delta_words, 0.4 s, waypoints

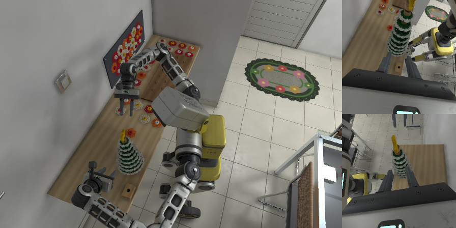R -187 897 619, -5 70 -71, -100 -1 7, 34. L -242 968 355, 20 71 68, 96 0 -29, 40. Base. Camera 1288, 2 82 57, 100 -3 0

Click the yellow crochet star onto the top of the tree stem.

R right 3 up 6 away 39 tipaway 0 L right 0 tipaway 0 B500500500
